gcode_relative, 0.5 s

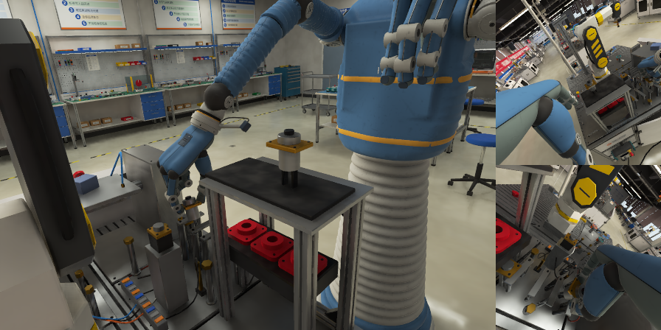R 919 -198 1090, -8 -13 -99, 100 -7 -7, 25, tips 26 41 197, 27 111 199, 11 72 101, -18 68 90. L 687 293 1449, 0 0 -100, -100 0 0, 154, tips 27 17 196, 37 -167 198, 7 -168 200, -22 -169 194. Camera 1330 514 1498, -63 -69 -35, -72 69 -6

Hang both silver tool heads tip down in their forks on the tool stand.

T1 G91 G1 X-3.6 Y9.6 Z4.6 A-10.7 B-2.1 C5.3 S9.5
T2 G91 G1 X-0.3 Y0.6 Z0.0
